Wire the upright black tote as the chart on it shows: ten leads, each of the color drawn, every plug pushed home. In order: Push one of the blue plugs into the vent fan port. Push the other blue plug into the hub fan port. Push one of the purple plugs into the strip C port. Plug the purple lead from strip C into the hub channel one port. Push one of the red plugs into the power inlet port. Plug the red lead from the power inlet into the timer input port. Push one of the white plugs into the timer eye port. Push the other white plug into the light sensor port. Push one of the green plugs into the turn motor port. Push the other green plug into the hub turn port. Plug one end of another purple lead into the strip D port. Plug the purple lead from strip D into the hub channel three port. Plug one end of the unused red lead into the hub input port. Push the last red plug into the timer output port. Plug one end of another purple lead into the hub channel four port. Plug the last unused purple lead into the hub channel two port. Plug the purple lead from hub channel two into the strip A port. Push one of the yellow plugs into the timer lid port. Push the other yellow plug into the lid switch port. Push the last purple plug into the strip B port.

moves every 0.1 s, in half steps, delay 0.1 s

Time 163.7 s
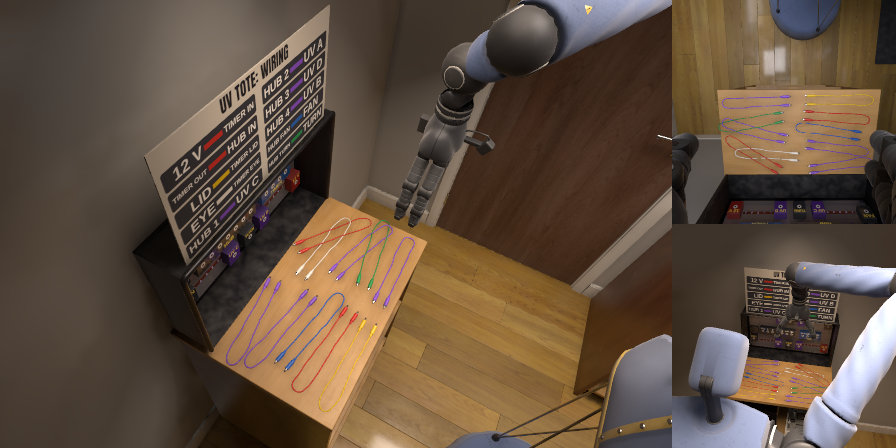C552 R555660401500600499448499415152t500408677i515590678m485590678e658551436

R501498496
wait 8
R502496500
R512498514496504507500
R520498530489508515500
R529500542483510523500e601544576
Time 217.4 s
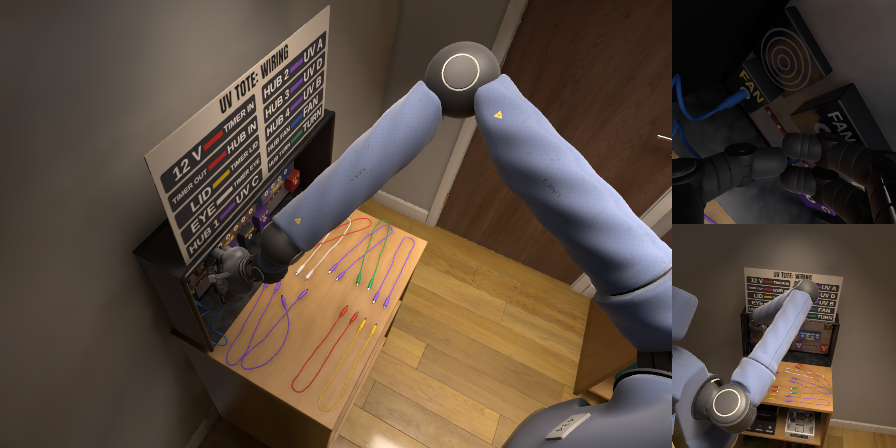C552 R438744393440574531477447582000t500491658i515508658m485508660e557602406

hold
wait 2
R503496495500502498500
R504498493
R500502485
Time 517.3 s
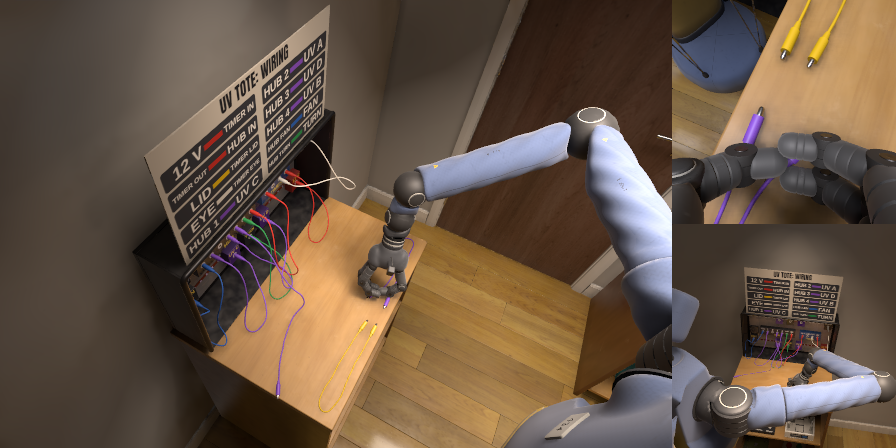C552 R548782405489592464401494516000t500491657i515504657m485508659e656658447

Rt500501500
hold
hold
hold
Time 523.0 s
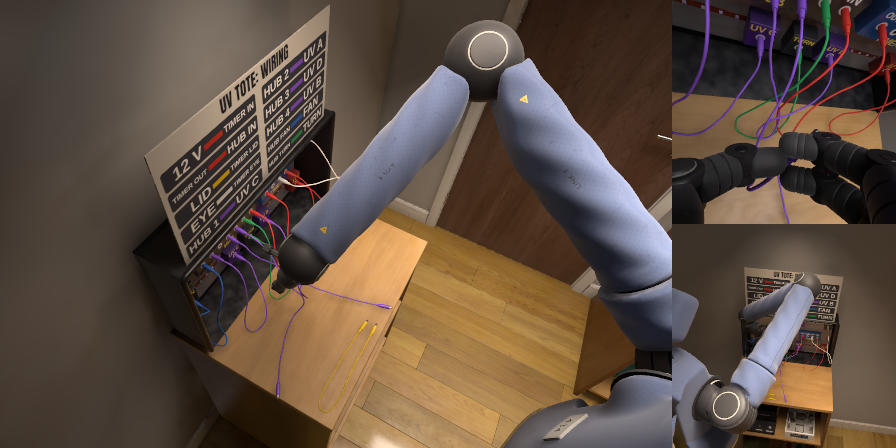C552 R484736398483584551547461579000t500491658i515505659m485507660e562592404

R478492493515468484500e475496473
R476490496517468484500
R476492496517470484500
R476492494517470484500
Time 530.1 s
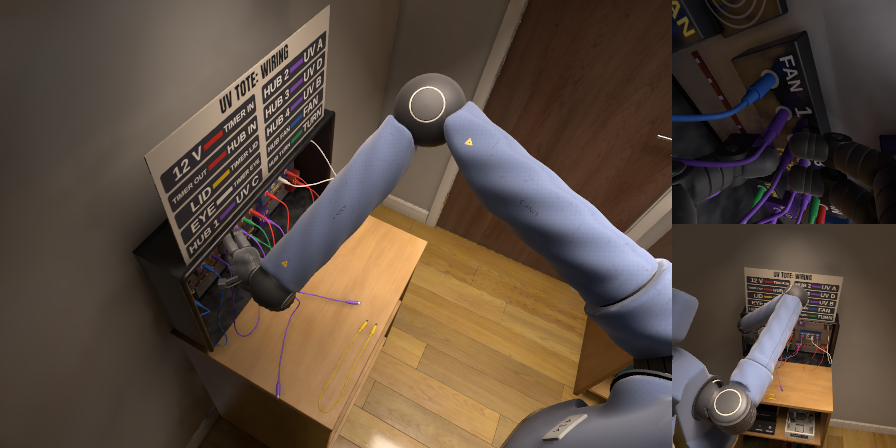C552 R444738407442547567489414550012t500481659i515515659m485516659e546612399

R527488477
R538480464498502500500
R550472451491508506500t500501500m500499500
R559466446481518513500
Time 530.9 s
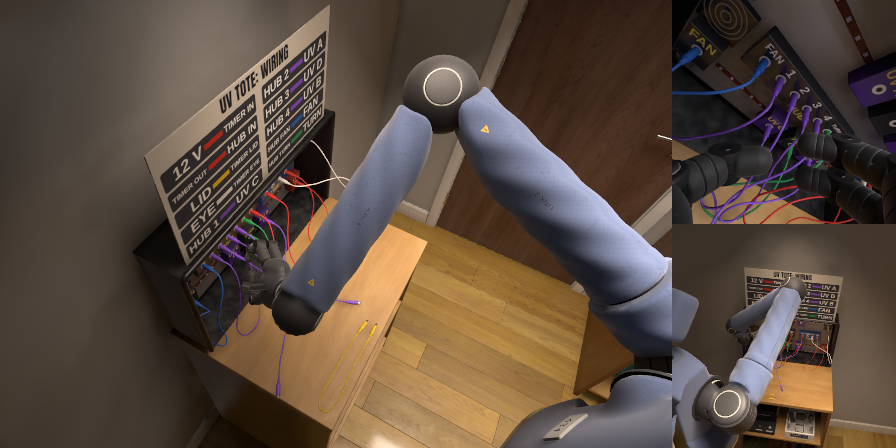C552 R464729392449555566519432571019t500479659i515520660m485520660e547602395

R558492494452554532500e534462514
R557498504452556531500e549494548
R554502511454558530500
R553504514456560531500
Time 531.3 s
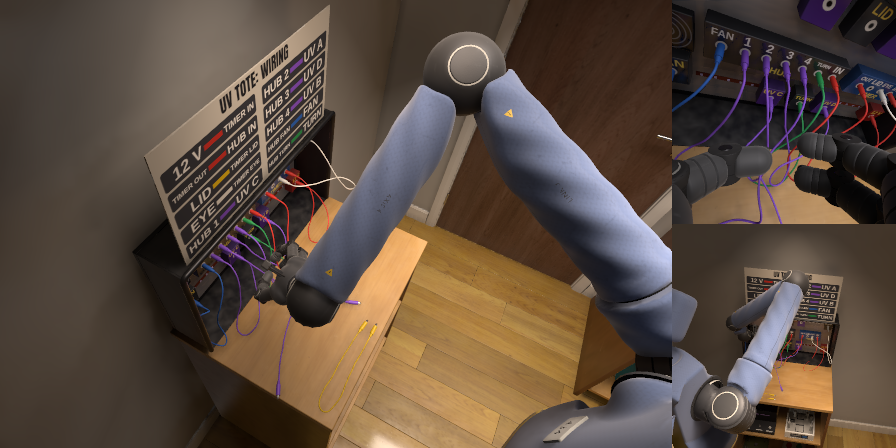C552 R477729391460567563561468573019t500479659i515520660m485520660e553592396

R550504512458560531500e551488539
R548502511460560531500e551476531
R545498507460562529500e558492543
R548502511460564529500
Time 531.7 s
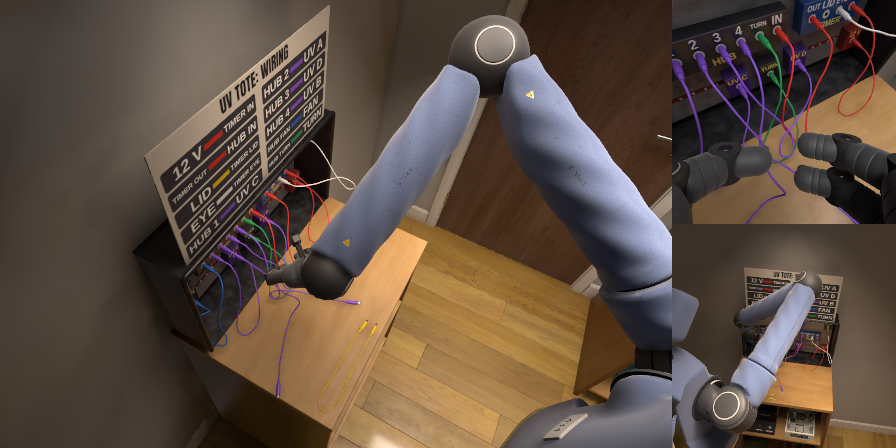C552 R488730394470577556591505542019t500479659i515520660m485520660e564590404

R547502515464566528500
R545502514465566525500
R544502512465566523500e571524554
R544502510465568523500e575524553
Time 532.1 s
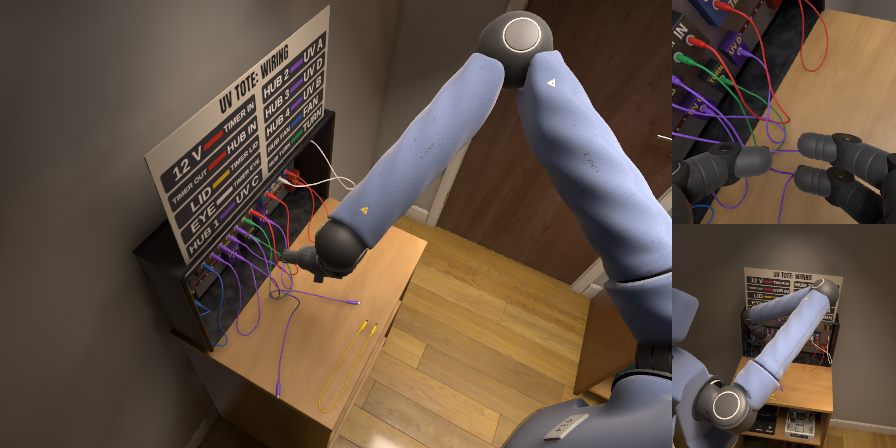C552 R498731397479586545595529490019t500479659i515520660m485520660e577593416

R544502510468568520500e572528550
R544502510468568520500e576532549
R544502512469570518500e578534547
R544502512469570516500e579534544
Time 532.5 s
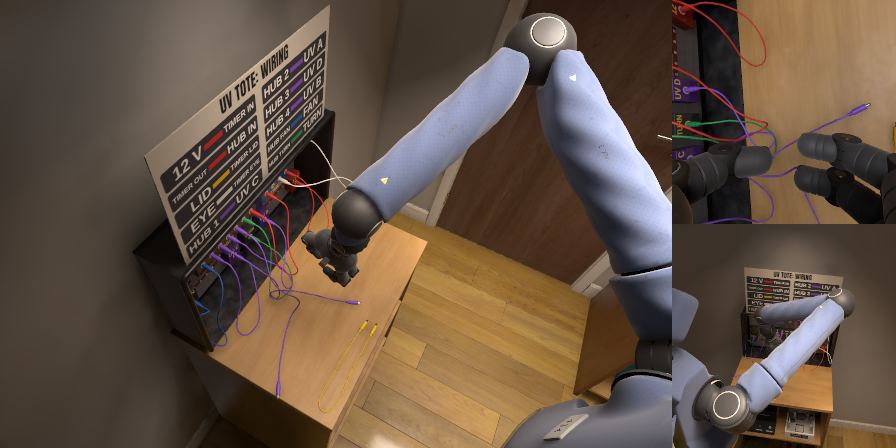C552 R506732400484592534575534444019t500479659i515520660m485520660e593598427

R544504512470572514500e579536542
R544502512470572514500e579534536
R544504512472572511500
R546502511471572509500
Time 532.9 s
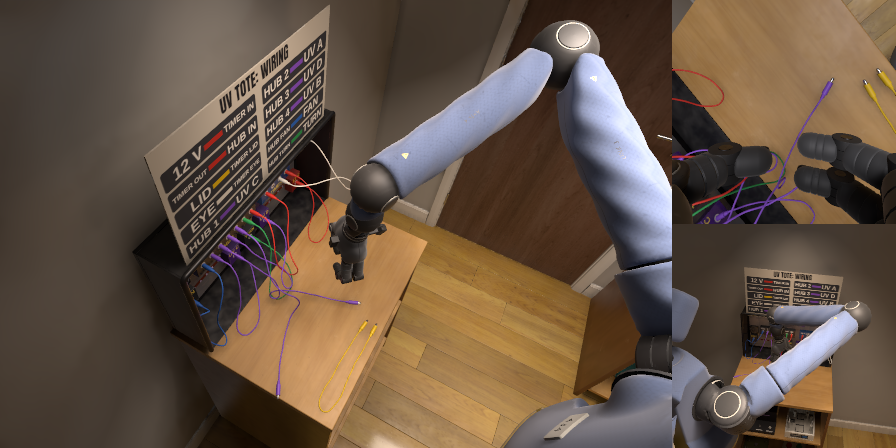C552 R517733403488598519524521405019t500479659i515520660m485520660e609604435

R548504513471574507500
R548502513472574505500e587540526
R548504513471572501500e583536520
R546504511473570500500e581540517
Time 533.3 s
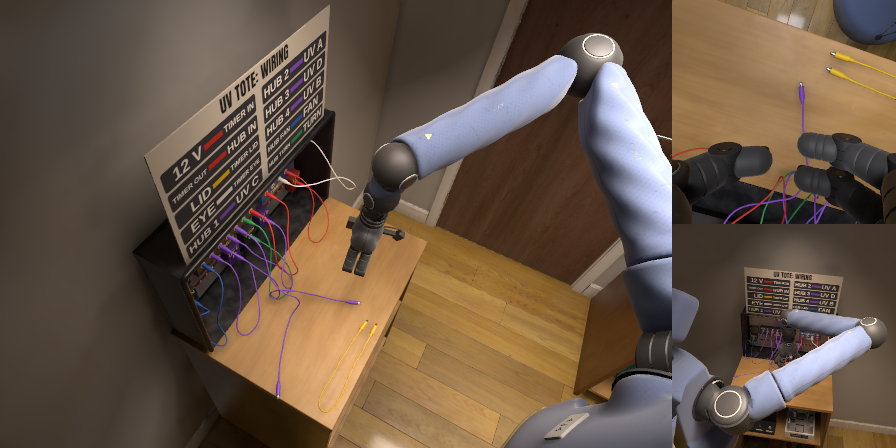C552 R528734406490599504470500405019t500479659i515520660m485520660e628612441

R539504509477558499500e569534512
R531502507481544499500
R526500506485536498500
R526500506487536497500
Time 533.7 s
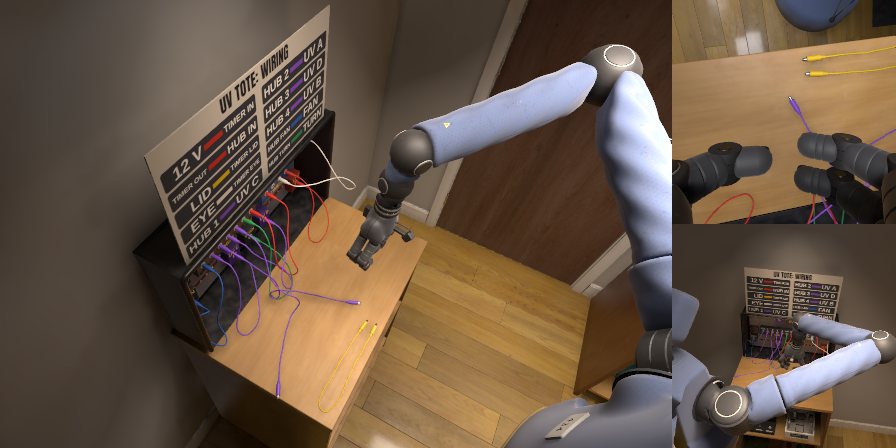C552 R536736408489599492434487426019t500479659i515520660m485520660e642619444

R528502505487536497500
R531502507484536496500
R531500507484534496500e548518501
R528500505486534495500
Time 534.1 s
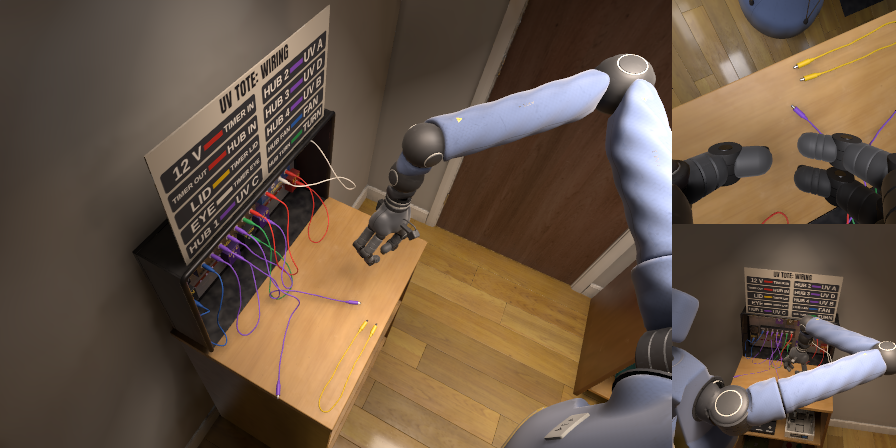C552 R542736410489598484417482448019t500479659i515520660m485520660e652623445

R530502505486536495500
R532502506486536495500
R533502508486534493500
R532502506486532493500
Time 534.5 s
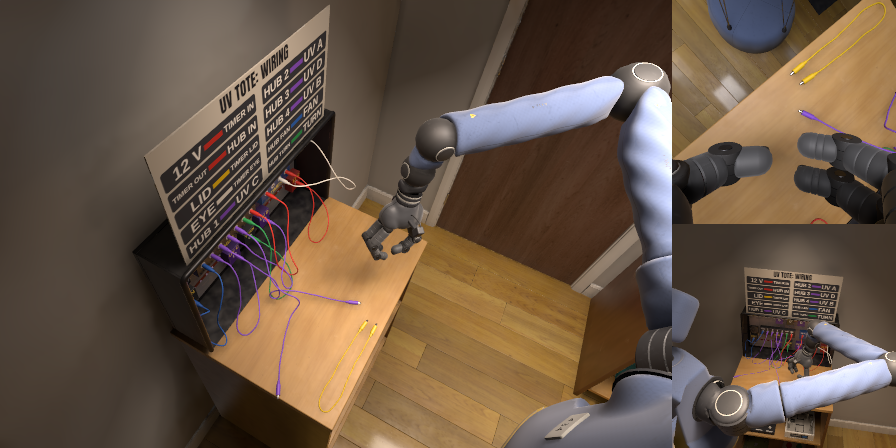C552 R549737412487597477405481473019t500479659i515520660m485520660e663627444

R530502505486530493500
R532502504488528495500e544514493
R531502507488526495500
R531500507488524495500
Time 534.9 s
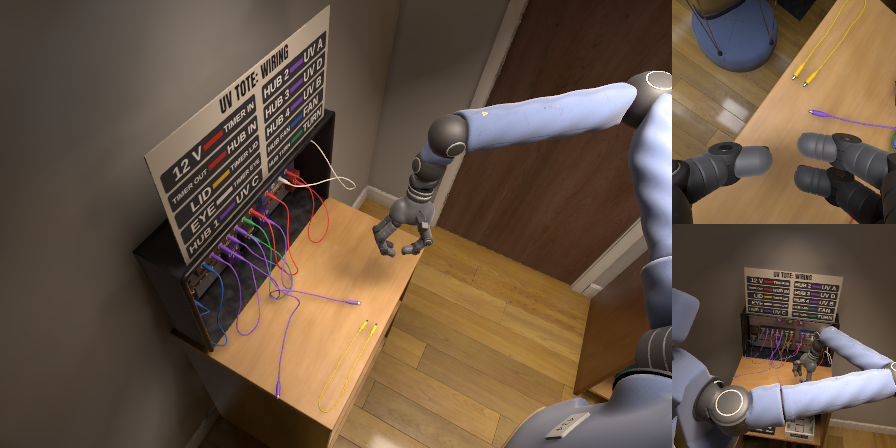C552 R556738413486595471401484497019t500479659i515520660m485520660e672631444

R530502505490522494500
R528502505492520494500
R517500502495512497500
R506498499498504499500
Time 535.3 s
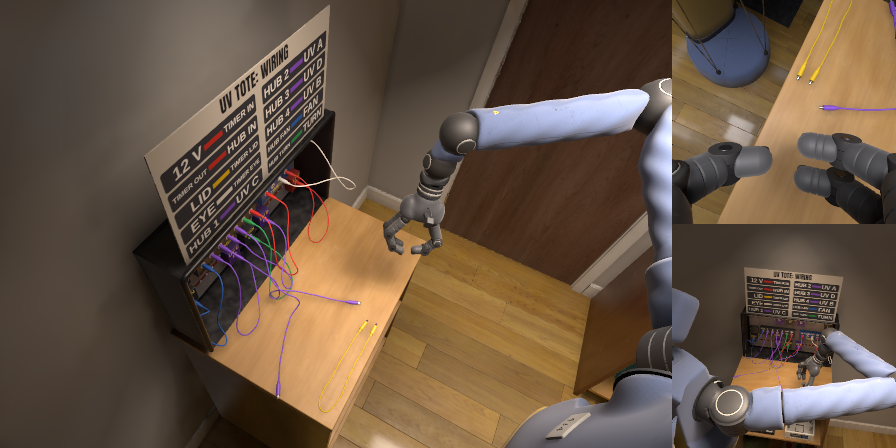C552 R562739415485593466402489513019t500479659i515520660m485520660e680634442

hold
hold
R488508493504488501500
R476522487509474502500
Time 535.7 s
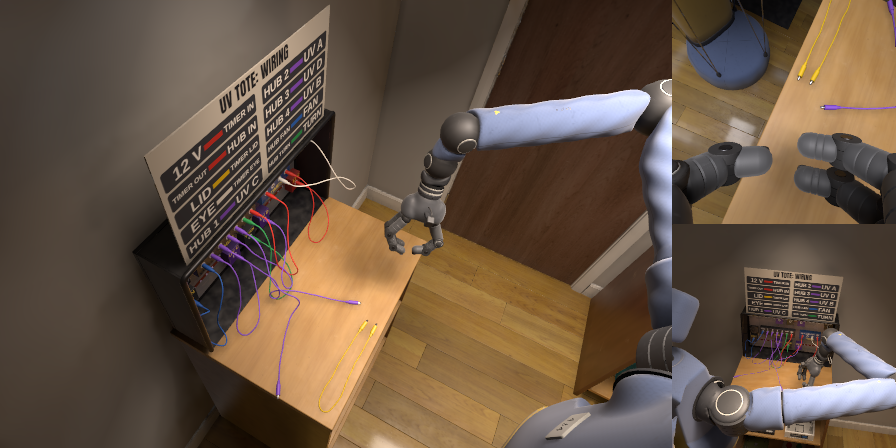C552 R562739415485593466401489513019t500479659i515520660m485520660e681634442

R465532482513458501500e419492516
R461538477515444500500e401484516
R459538475515432500500e388482514
R461538477515426500500e383484509
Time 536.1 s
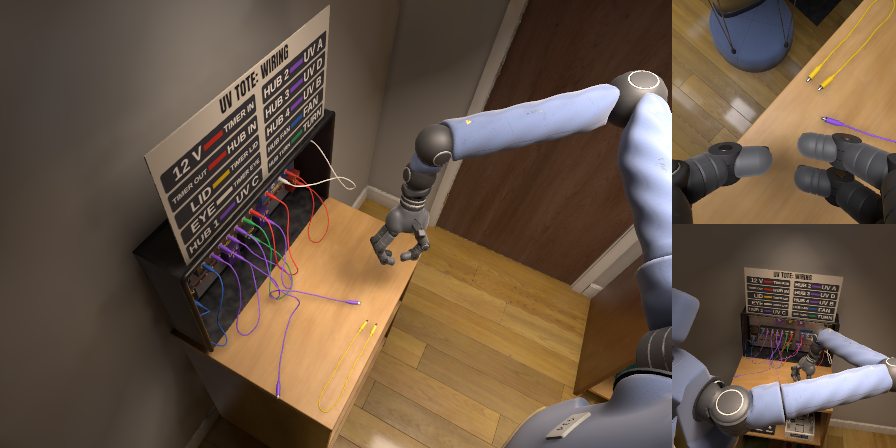C552 R555747412495595471403488478019t500479659i515520660m485520660e665632445

R462536479514424499500e377486504
R464536478510424498500e373486497
R464534480507422494500
R462534481504422493500
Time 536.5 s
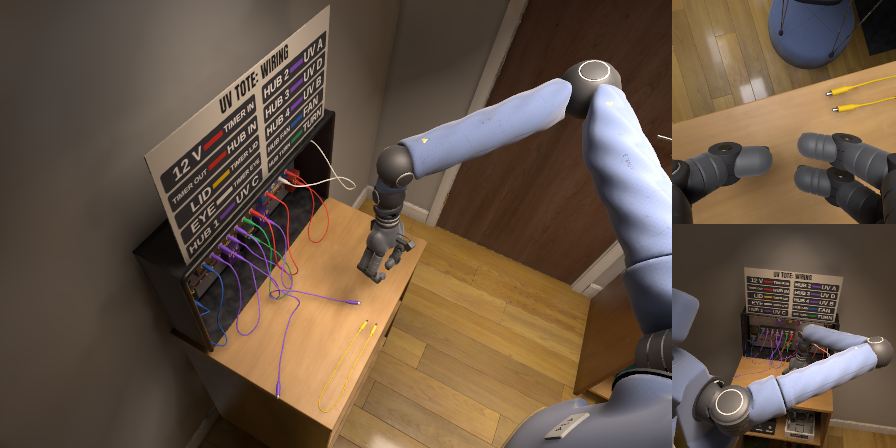C552 R547756408510597480431492428019t500479659i515520660m485520660e638628446

R462536479502424491500
R461538477500424490500e363498470
R459538477495424487500e361498463
R455540476492428485500e361510456
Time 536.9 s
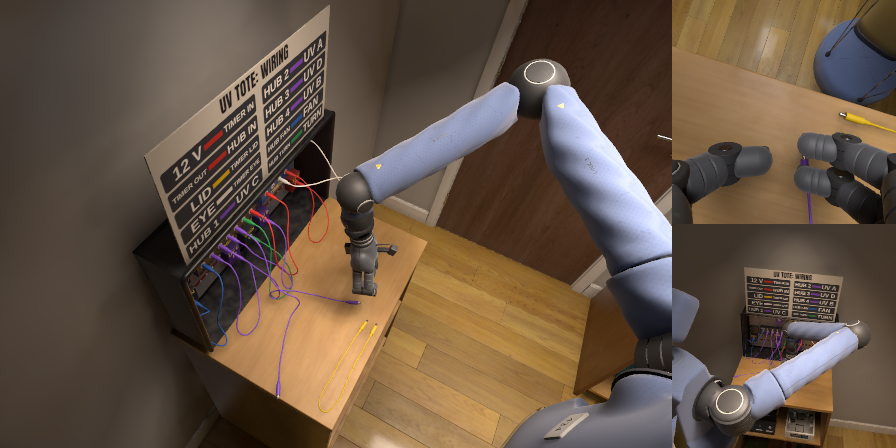C552 R540763405524596489475495403019t500479659i515520660m485520660e610627441

R454546474493438487500e373518453
R454546474494452491500e392528457
R462540479497472495500e424530467
R471530484
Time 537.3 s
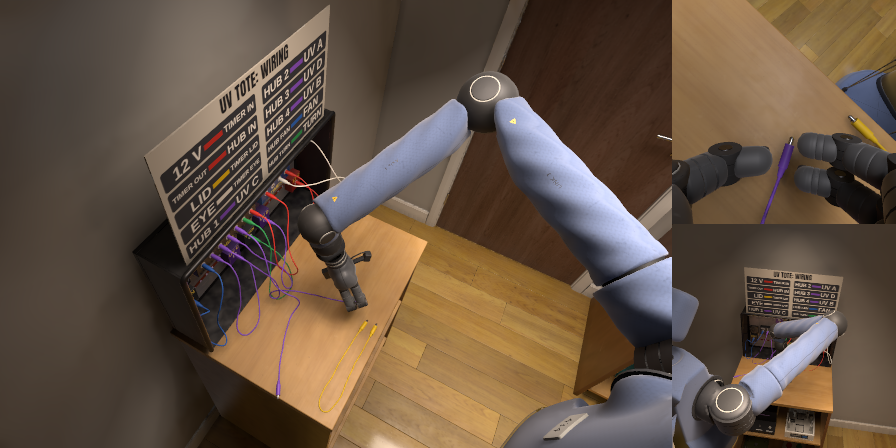C552 R529774399537593497523488403019t500479659i515520660m485520660e583630432

R485518489
hold
hold
hold
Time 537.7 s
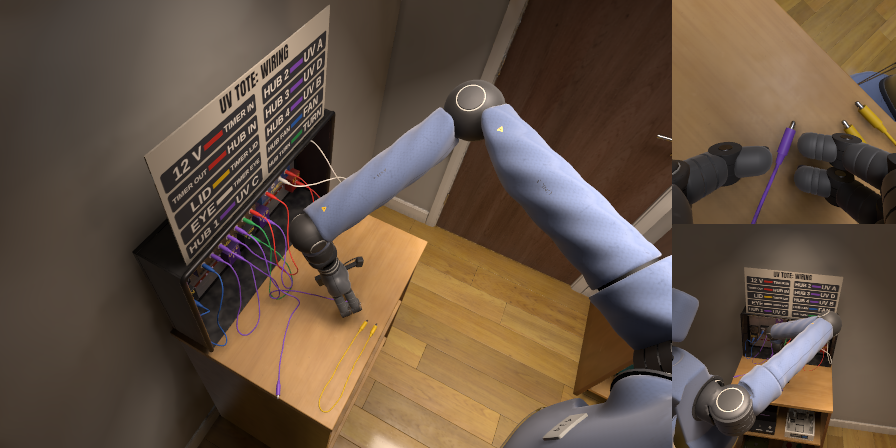C552 R527778398538593498524488404019t500479659i515520660m485520660e577633429

R500500498
R501504498
R504508499
R502508500
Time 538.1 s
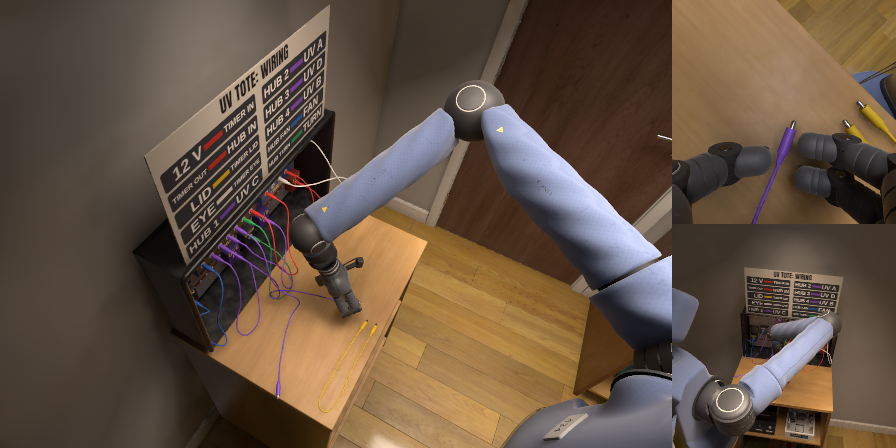C552 R527779398537593498524488404019t500479659i515520660m485520660e577634429

R500508498
R499508496
R501508496
R501508498
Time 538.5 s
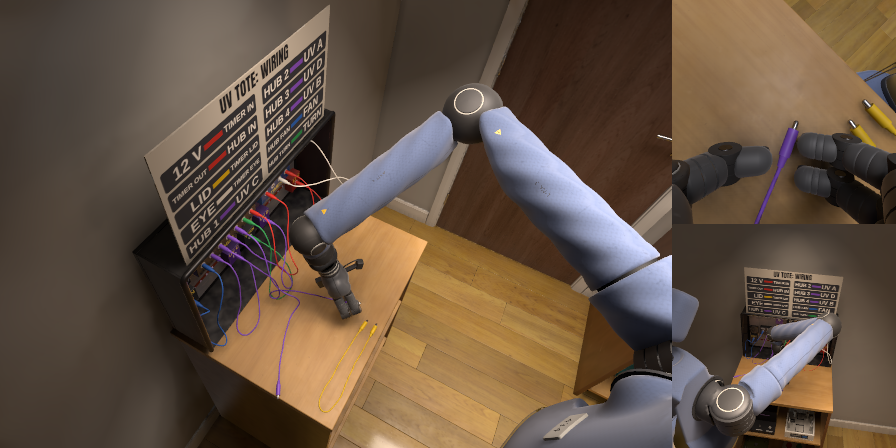C552 R527781398537593498524488404019t500479659i515520660m485520660e576635429

R500508498
R500506498
R500496498m500501501
hold
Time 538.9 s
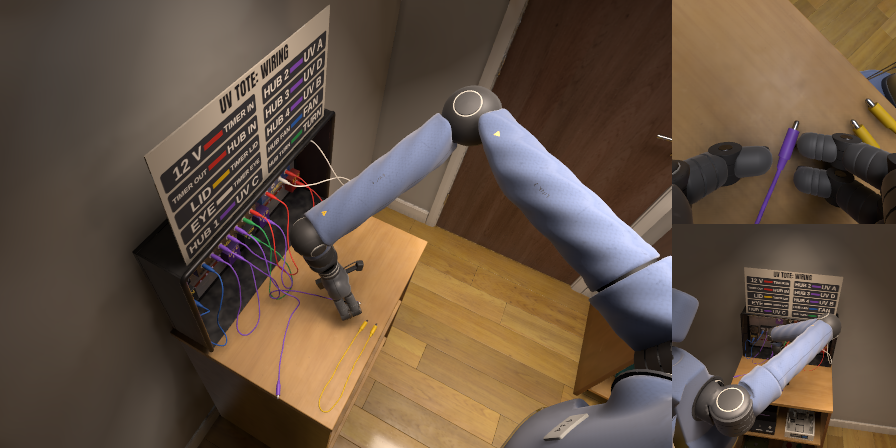C552 R527783398537593498524488404018t500479659i515520660m485519659e576637429

hold
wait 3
Rt500505500i500495500m500495500
hold
Ri500495500
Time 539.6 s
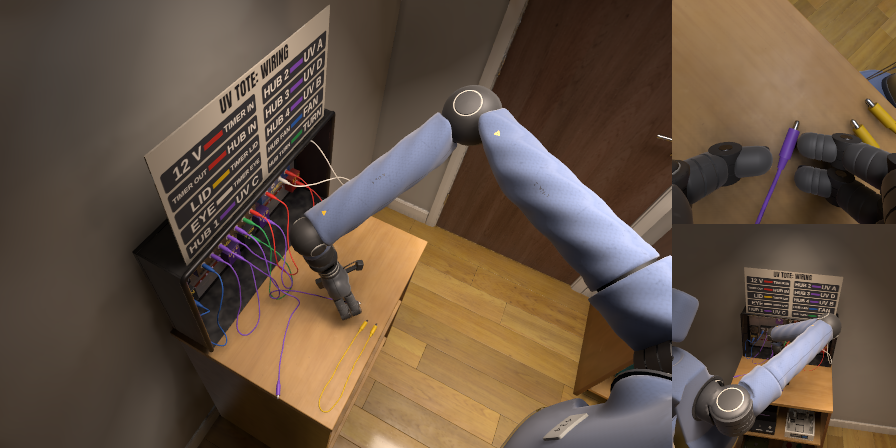C552 R527782398537593498524488404017t500480659i515519660m485519660e576636429

Rt500503500i500495500m500495500
Rt500503500i500495500m500495500
Rt500503500i500495500
Rt500504500i500495500m500496500
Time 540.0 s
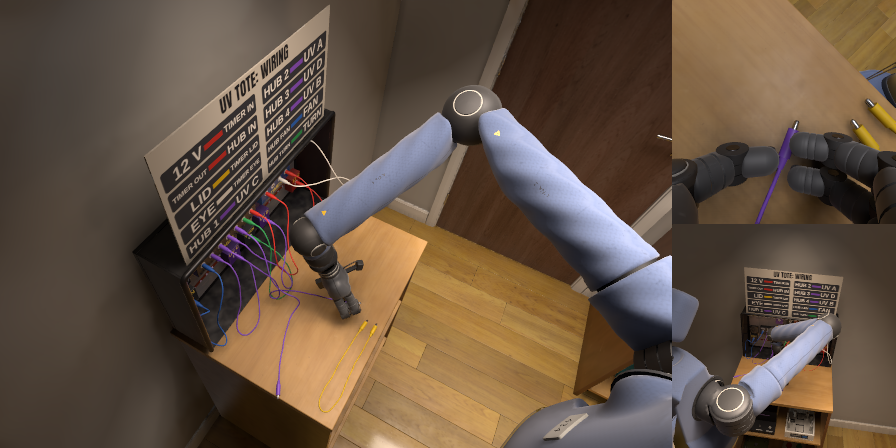C552 R527782398537593498524488404006t500485659i515513660m485513660e576636429

Rt500499500i500495500m500496501
Rt500500499i500499500m500499500
Rt500503498i500499499m500498499
R500500498t500509495i500495497m500495497
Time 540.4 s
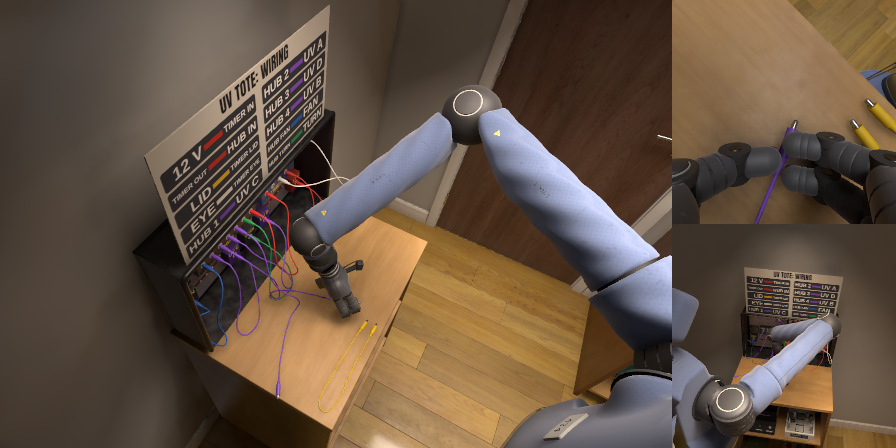C552 R527782398537593498524488404000t500486659i515508660m485509660e576636429

Rt500511494i500493496m500493496
Rt500509495i500495497
Ri500497498m500492496
hold
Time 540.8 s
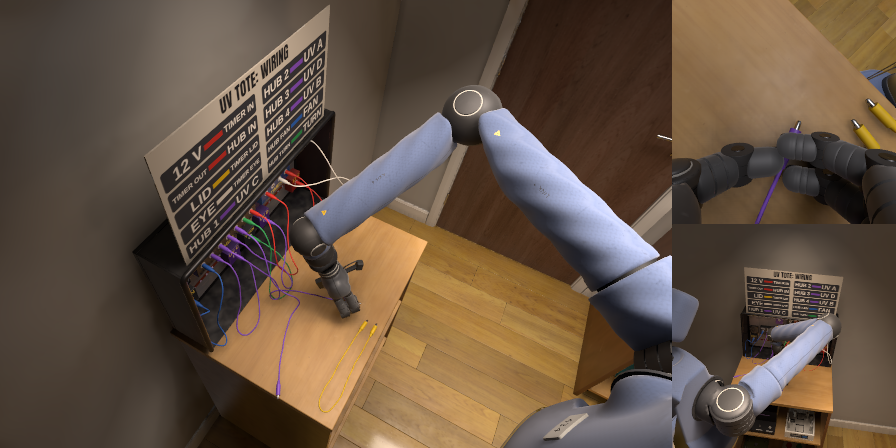C552 R527782398537593498524488404000t500488658i515503657m485510659e576636429

Rt500510495i500498500m500490496
hold
hold
Rt500507496m500494498
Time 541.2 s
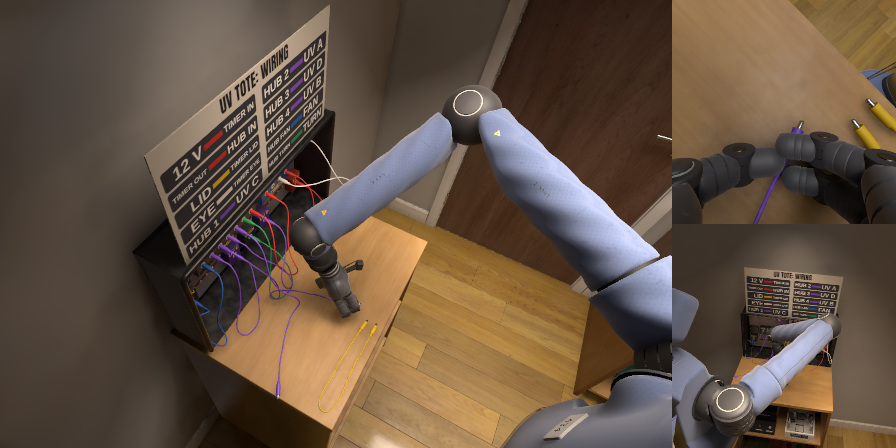C552 R527782398537593498524488404000t500491658i515503657m485507659e576637429

Rt500504498i500500501m500497500
hold
hold
R501490498t500505497i500498500m500496499
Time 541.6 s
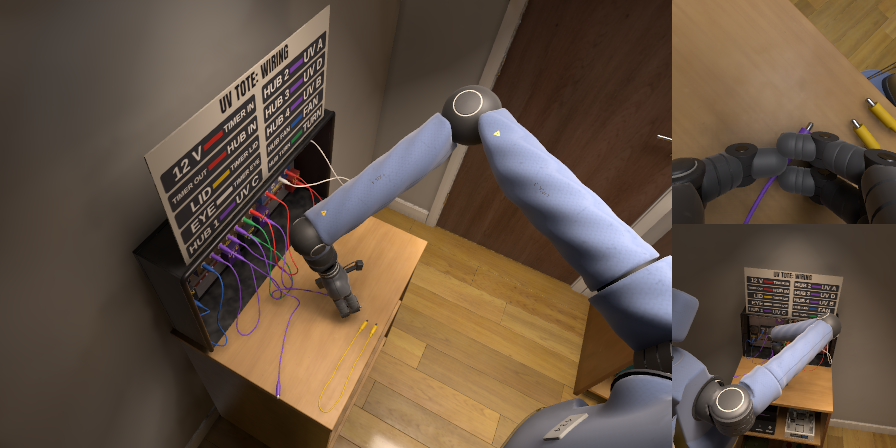C552 R527782398537593498524488404000t500491659i515503658m485506659e576637429

R501482498
R501472496t500504497i500499500m500497499
R501464496t500505497i500499500
R499456496m500497499
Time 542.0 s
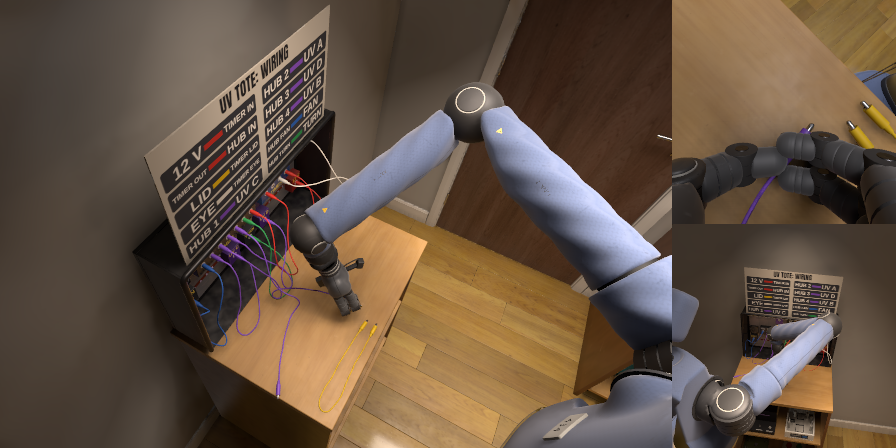C552 R527779398537593498524489404000t500491659i515503658m485506659e577634429

R500454498
R500468498
hold
hold
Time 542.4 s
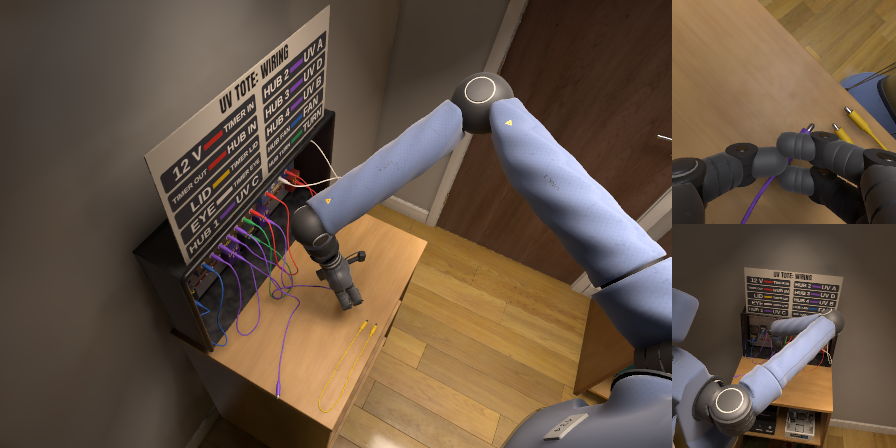C552 R527771398537593498524489404000t500491659i515503659m485506660e579629430

hold
R501474496499498502500
R501450498494492508500e533466510
R500432500482482519500e572454525
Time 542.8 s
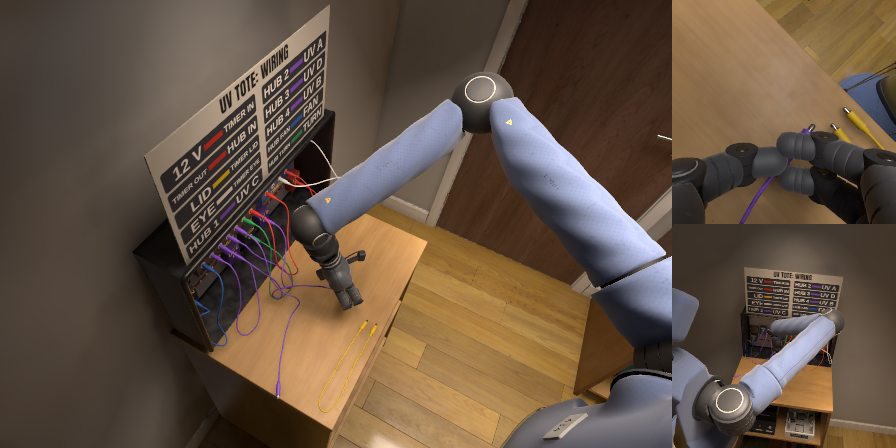C552 R527770398537593498524488404000t500491659i515503659m485506660e580628430

R497426503472472530500i500498499m500496498
R485428508467464541500t500506496i500497499m500495498
R474436511466460548500t500507495i500496498m500494497
R464448513468458553500t500508495
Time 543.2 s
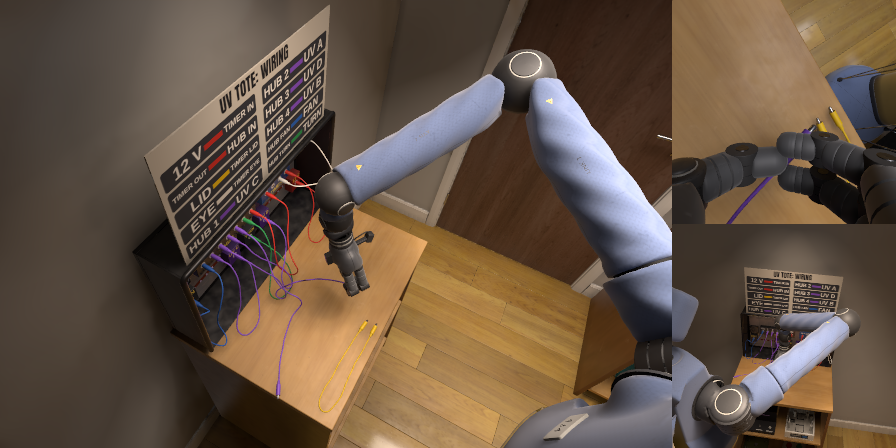C552 R525755399518597487546480414000t500491659i515503658m485506660e601619437

R456456515471456559500t500509493i500495497m500493496e634524533
R456462515476458562500t500510493m500492496
R458464513483460564500i500495497
R460468514488462569500t500510493
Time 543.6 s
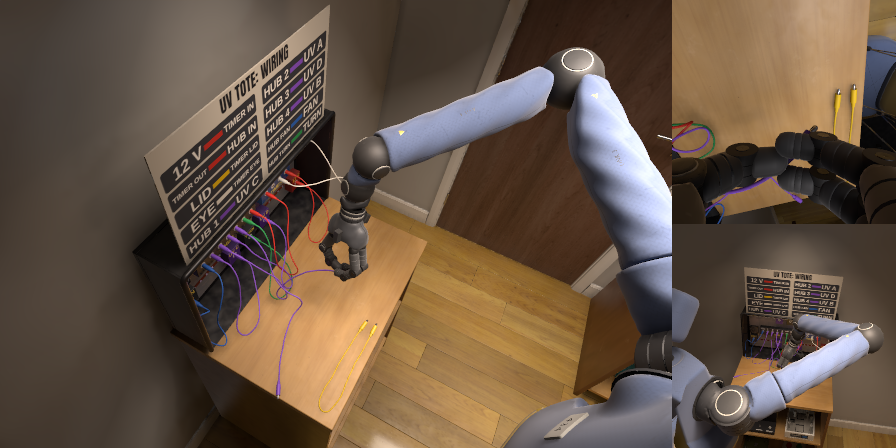C552 R516745402486594468577490437000t500491659i515502658m485506659e628622444

R460470514493464572500
R460472514498468575500e607572508
R458472513502472576500e596574505
R460472512507478577500e587580501
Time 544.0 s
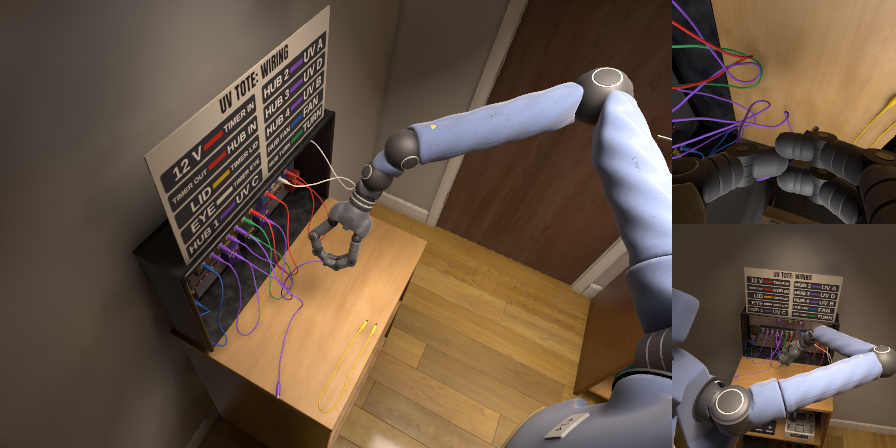C552 R506738405454577456587529460000t500492659i515502658m485505659e650634446

R460474512511482578500e572584499
R460474512517486578500e555584497
R459474510522490579500e538588495
R457474511523496577500e521592495
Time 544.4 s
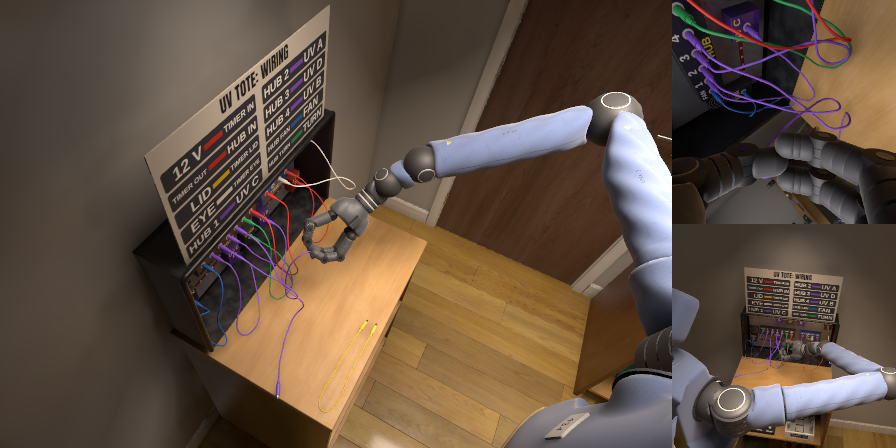C552 R496732407427548452563574478000t500492659i515502658m485505659e663649446

R455474511525502576500e505592495
R453476510529508575500e488596495
R451470510531514573500e471596493
R446472505530518571500e448604490
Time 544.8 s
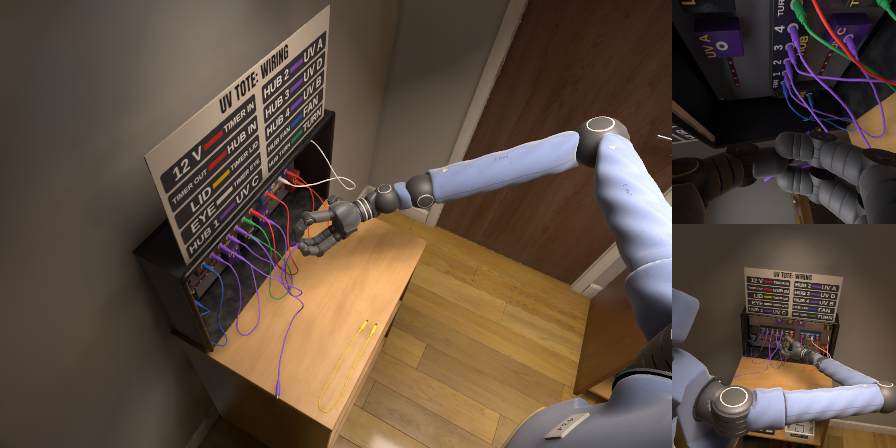C552 R486725411411513457516599496000t500492659i515502658m485505659e664665446

R436470501532522570500t500508495i500497499m500494497e429608487
R427470498533526566500t500506496i500498499m500496498e409610482
R419472496529526559500t500503498i500500501m500498500e395606477
R414470493518520539500e398576478
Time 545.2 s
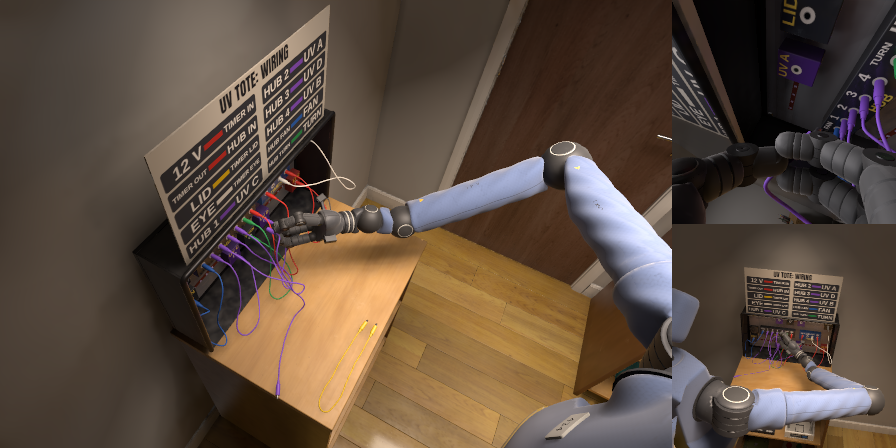C552 R473717412408478468470593522000t500492659i515502658m485505659e649684444

R415468490507512519500m500498499e411542483
R430470491502506508500e431520488
R451480494t500505496i500498499m500497498
R474488496
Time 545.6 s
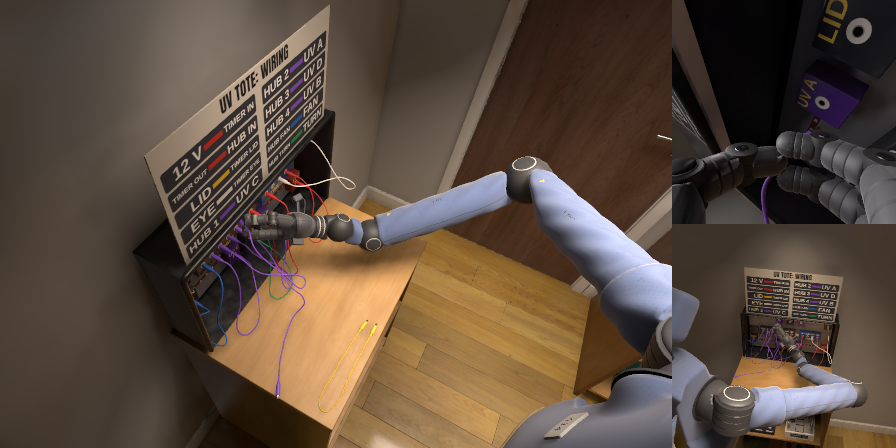C552 R456711412411463473456583533000t500491660i515503659m485505660e631693441

Rm500496498
Rt500504497i500499499m500498499
Ri500499500
hold
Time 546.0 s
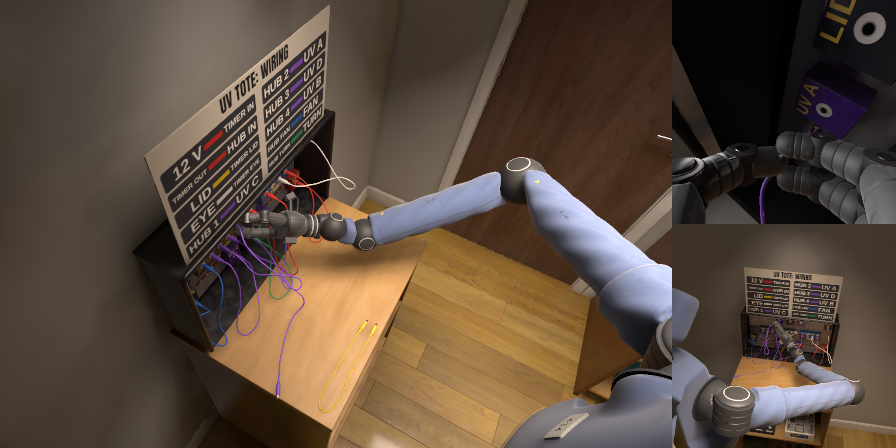C552 R453710412411463474456583533000t500491659i515503659m485505660e629693440

hold
R498498499500500502500
R494496501503502503500
R492494502507504502500
